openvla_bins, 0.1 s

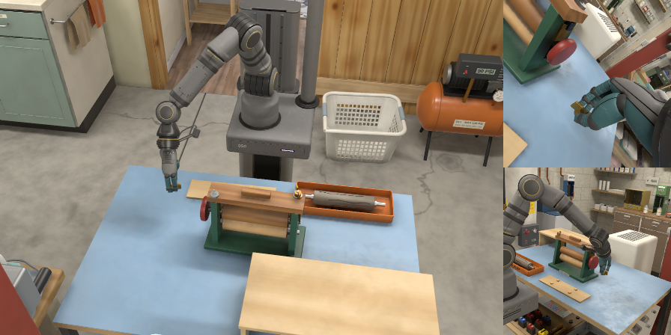R -228 54 1481, 0 73 68, -5 68 -73, 11, tips 13 26 104, 20 50 106, 5 50 105. Base. Camera 2024, 0 -73 -68

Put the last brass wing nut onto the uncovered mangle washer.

141 125 111 128 132 132 0 128 128 128 128 128 128 128 128 128 128 128 128
